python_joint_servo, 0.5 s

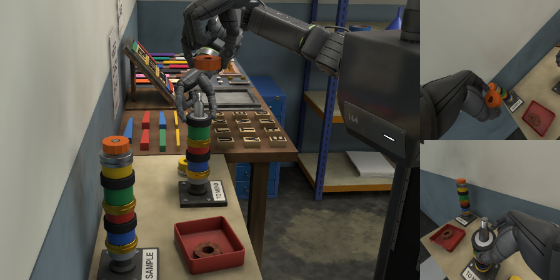R joints 119 59 -111 126 -105 43 -89, 486 -96 1030, 0 59 -81, 100 0 0, 33, tips 13 7 104, 12 68 106, 6 38 53, -8 36 47, -19 34 43. L joints 136 35 -107 87 108 -71 30, 550 120 1194, 0 0 -100, -93 36 0, 20, tips 13 -17 104, 12 -61 105, 5 -37 53, -8 -36 47, -18 -35 42. Torso joints 643. Base. Camera 782 724 1346, -34 -86 -39, -93 36 3
right.servo_j([2.084, 1.028, -1.933, 2.207, -1.836, 0.745, -1.552])
right.gripper.move(0.033)
right.move_thumb(0.013, 0.007, 0.104)
right.move_index(0.012, 0.068, 0.106)
right.move_middle(0.006, 0.038, 0.053)
right.move_ring(-0.008, 0.036, 0.047)
right.move_little(-0.019, 0.034, 0.043)
left.servo_j([2.369, 0.616, -1.862, 1.512, 1.882, -1.233, 0.518])
left.gripper.move(0.020)
left.move_thumb(0.013, -0.017, 0.104)
left.move_index(0.012, -0.061, 0.105)
left.move_middle(0.005, -0.037, 0.053)
left.move_ring(-0.008, -0.036, 0.047)
left.move_little(-0.018, -0.035, 0.042)
torso.move(0.643)
base.move(0.000, 0.000, 0.000)

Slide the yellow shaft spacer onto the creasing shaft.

right.servo_j([1.951, 1.254, -2.076, 2.237, -1.978, 0.581, -1.720])
right.gripper.move(0.038)
right.move_thumb(0.013, 0.004, 0.104)
right.move_index(0.012, 0.074, 0.105)
right.move_middle(0.006, 0.037, 0.060)
right.move_ring(-0.008, 0.034, 0.052)
right.move_little(-0.018, 0.033, 0.048)
left.servo_j([2.370, 0.615, -1.861, 1.508, 1.883, -1.236, 0.516])
left.gripper.move(0.005)
left.move_thumb(0.014, -0.038, 0.098)
left.move_index(0.015, -0.040, 0.099)
left.move_ring(-0.008, -0.035, 0.048)
torso.move(0.642)
